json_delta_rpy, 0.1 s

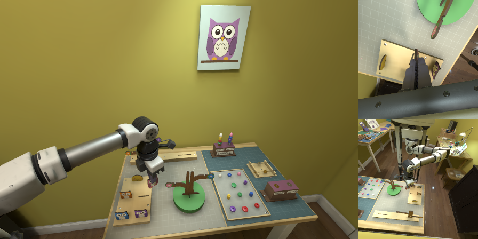R 651 -57 125, 0 -1 -100, -94 -35 0, 3. Base. Camera 256 -29 605, 82 -28 -50, -32 -95 0

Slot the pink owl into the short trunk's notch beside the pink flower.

{"arm": {"position": {"x": -4.2, "y": -9.2, "z": 8.8}, "rotation": {"roll": -0.2, "pitch": -0.1, "yaw": 6.2}, "grip": 0.00}}
